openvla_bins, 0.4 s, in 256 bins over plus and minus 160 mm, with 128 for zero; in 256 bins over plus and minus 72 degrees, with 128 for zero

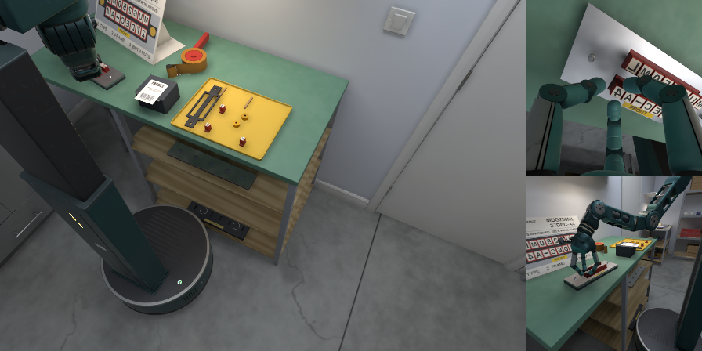R -767 -485 1358, -1 50 86, 82 50 -29, 25, tips 0 -21 152, 18 11 152, -18 10 152. Base. Camera 1836, 5 -56 -82

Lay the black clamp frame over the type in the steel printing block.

130 108 99 128 128 128 44 128 128 128 128 128 128 128 128 128 128 128 128
